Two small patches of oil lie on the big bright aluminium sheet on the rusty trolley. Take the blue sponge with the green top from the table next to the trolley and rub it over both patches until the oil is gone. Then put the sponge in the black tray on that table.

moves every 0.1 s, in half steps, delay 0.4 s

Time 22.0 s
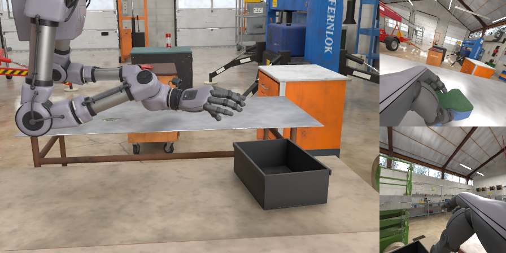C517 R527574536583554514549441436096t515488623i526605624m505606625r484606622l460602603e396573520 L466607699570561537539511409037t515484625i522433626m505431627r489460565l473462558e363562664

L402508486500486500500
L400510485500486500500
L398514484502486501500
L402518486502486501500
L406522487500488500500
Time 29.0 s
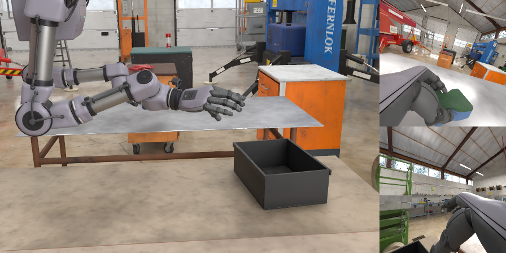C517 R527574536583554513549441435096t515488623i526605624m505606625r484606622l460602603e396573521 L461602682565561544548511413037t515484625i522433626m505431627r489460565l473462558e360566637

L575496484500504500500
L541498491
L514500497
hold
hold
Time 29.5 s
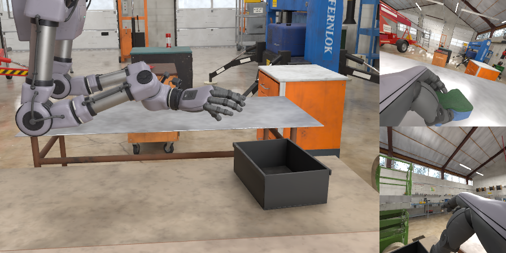C517 R527574535583554513549441435096t515488623i526605624m505606625r484606622l460602603e396573521 L485600678567561542545511411037t515484625i522433626m505431627r489460565l473462558e381574628

B500499499
B503495491
B509486477
B515475460
B519465446
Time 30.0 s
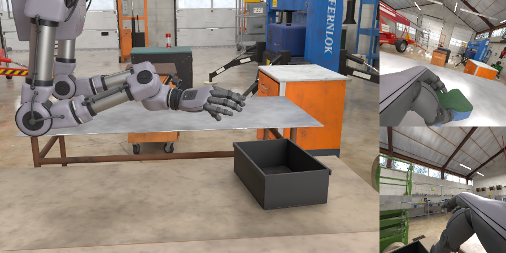C517 R527574535583554513549441435096t515488623i526605624m505606625r484606622l460602603e396573521 L487600677567561542545511411037t515484625i522433626m505431627r489460565l473462558e383574628

B522459436
B523457432
B523456430
B521459436
B519465445
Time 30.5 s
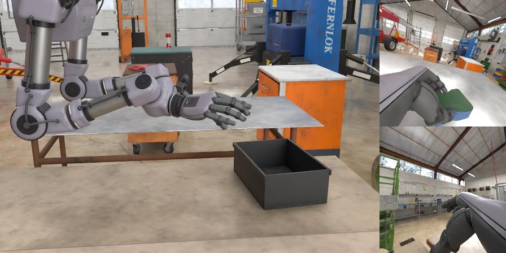C517 R528574503584554500538441429096t515488623i526605624m505606625r484606622l460602603e396573508 L511600649573561531530511405037t515484625i522433626m505431627r489460565l473462558e401574616

B515474457
B509484472
B503494490
hold
L500498504498502499500
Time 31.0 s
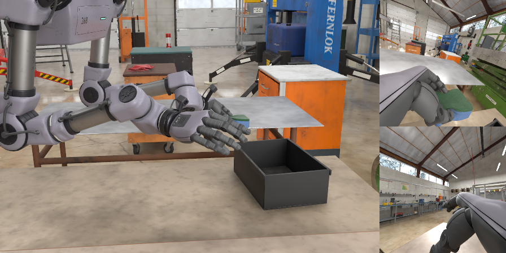C517 R521574456582554482522441422096t515488623i526605624m505606625r484606622l460602603e394573491 L536600602578561514509511401037t515484625i522433626m505431627r489460565l473462558e422574595

hold
hold
L505500496499500502500
L528494482500502512500
L554490468498504522500
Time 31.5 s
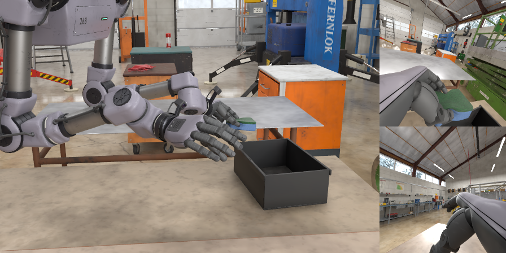C517 R520574453582554480520441422096t515488623i526605624m505606625r484606622l460602603e393573490 L538600599578561512506511401037t515484625i522433626m505431627r489460565l473462558e423574594

L572490459496504528500
L575492458497504531500
L569498459497504534500
L565508461496504536500
L563524465496504536500
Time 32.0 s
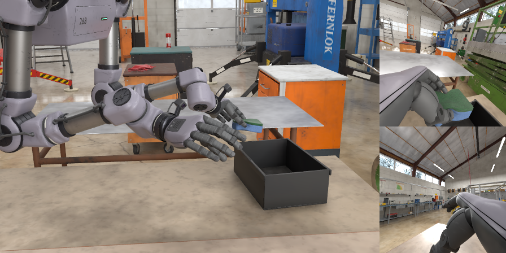C517 R520574453582554480520441422096t515488623i526605624m505606625r484606622l460602603e394573490 L547599593569572509503510401037t515484625i522433626m505431627r489460565l473462558e436575591

L557540470496504536500
L541566477497504531500
L531584482495504526500
L519596489497504519500
L512592496499502513500
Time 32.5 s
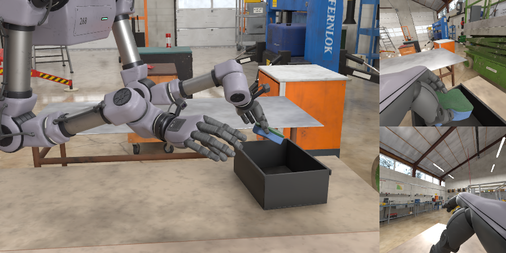C517 R520574453581554480520441422096t515488623i526605624m505606625r484606622l460602603e394573490 L565606582541591504497506400037t515484625i522433626m505431627r489460565l473462558e464571585

L504584498
L503566499498500503500
L500548500
L500536500
L498522499
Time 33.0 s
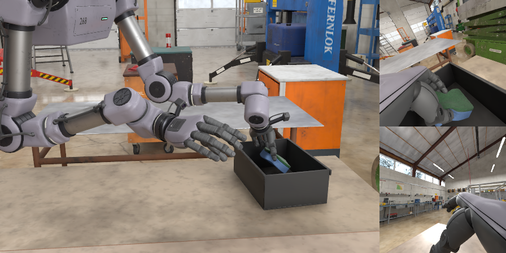C517 R520574453582554480520441422096t515488623i526605624m505606625r484606622l460602603e394573490 L568628580528596503494505400037t515484625i522433626m505431627r489460565l473462558e477566583

hold
hold
hold
Lt500498500i500496500m500498499r500500501l500500501
Lt500509500i502482500m500484499
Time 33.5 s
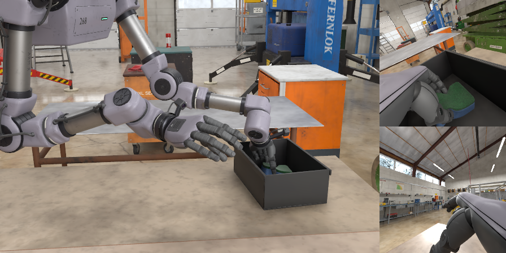C517 R520574453582554480520441422096t515488623i526605624m505606625r484606622l460602603e394573490 L568636580528596502494504400037t515484625i522434626m505431627r489460565l473462558e480564583

Lt500515500i502477500m500477499
Lt500514499i502478498m500480498
Li501486498m500488498
Lt500503499i500495499m500496499
hold
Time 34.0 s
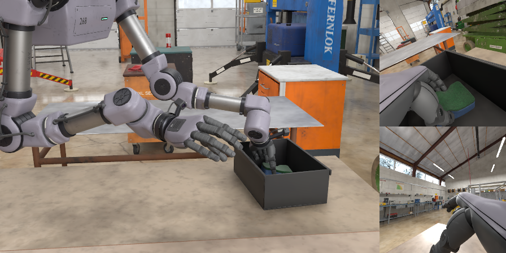C517 R520574453582554480520441422096t515488623i526605624m505606625r484606622l460602603e394573490 L568636580528596502494504400061t515493625i524417627m505416626r489460566l473462559e480564583

L500496500i500502500m500501500
L498478499i500501500
L496458500
L493438500501500498500t500500501
L491424499500500496500
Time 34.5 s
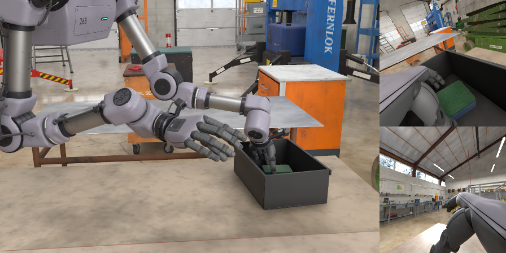C517 R520574453582554480520441422096t515488623i526605624m505606625r484606622l460602603e394573490 L568635580527596502494504400080t515500624i525406625m505405625r489460566l473462559e480564583

L487410499500500493500
L484404499502500489500t500501500i500499501m500499501
L479400499502500482500t500505500i500496501m500496501
L475406498502500475500t500508499i500496501m500492500
L471416498503500469500t501510499i501494500m500490500
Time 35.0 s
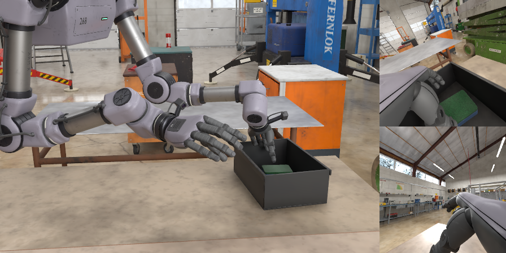C517 R520574453582554480520441422096t515488623i526605624m505606625r484606622l460602603e394573490 L566618580530595502494504400080t515500625i525406625m505406625r489460566l473462559e473568584

L471432498505500467500i501493499
L472452496504500464500
L473468497504500464500i500497499
L477480499503500469500
L482486498502500475500
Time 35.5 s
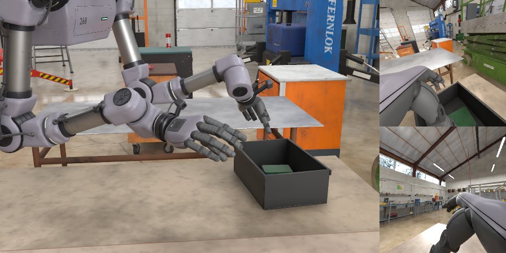C517 R520574453582554480520441422096t515488623i526605624m505606625r484606622l460602603e394573490 L560595579551586503495507400096t515511623i526397625m505395626r489460566l473462559e457572580

L491494499501500484500
hold
hold
hold
hold
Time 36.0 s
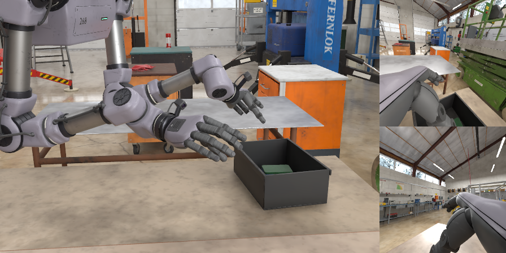C517 R520574453581555480520441422096t515488623i526605624m505606625r484606622l460602603e394573490 L556588579570571505497510401096t515512623i526394624m505394626r489460566l473462559e442573575

hold
hold
hold
L499500502
hold
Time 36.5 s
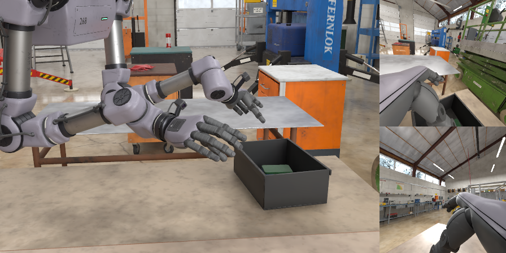C517 R520574453582554480520441422096t515488623i526605624m505606625r484606622l460602603e394573490 L556589579571570505497510401096t515512623i526394624m505394626r489460566l473462559e442573575

hold
hold
hold
hold
hold
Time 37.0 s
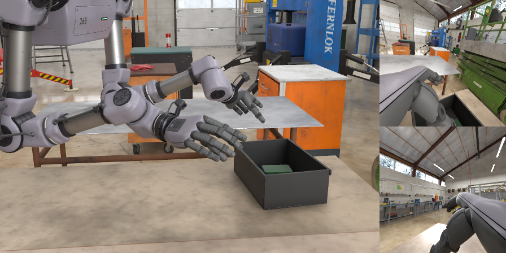C517 R520574453582554480520441422096t515488623i526605624m505606625r484606622l460602603e394573490 L556589579571570505497510401096t515512623i526394624m505394626r489460566l473462559e442573576

hold
hold
hold
hold
hold
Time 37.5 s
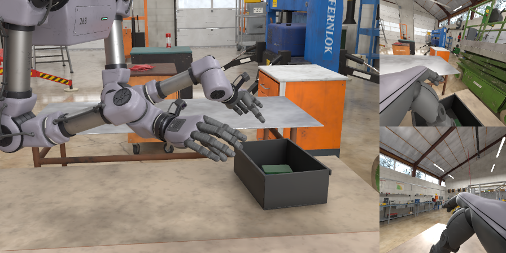C517 R520574453582554480520441422096t515488623i526605624m505606625r484606622l460602603e394573490 L556589579571570505497510401096t515512623i526394624m505394626r489460566l473462559e442573576

hold
hold
hold
hold
hold
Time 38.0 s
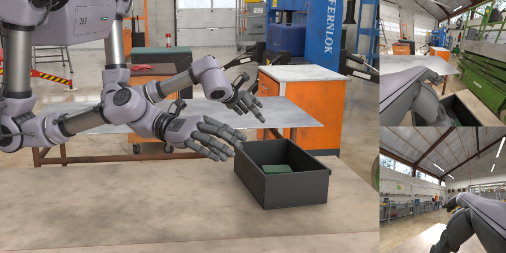C517 R520574453582554480520441422096t515488623i526605624m505606625r484606622l460602603e394573490 L556589579571570505497510401096t515512623i526394624m505394626r489460566l473462559e442573576

hold
hold
hold
hold
hold
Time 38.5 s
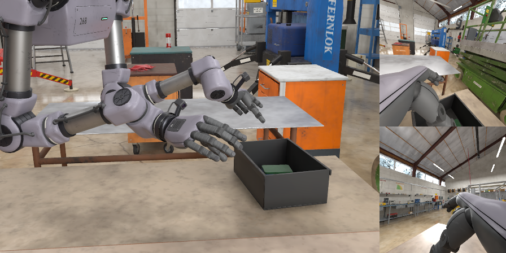C517 R520574453582554480520441422096t515488623i526605624m505606625r484606622l460602603e394573490 L556589579571570505497510401096t515512623i526394624m505394626r489460566l473462559e442573576

done
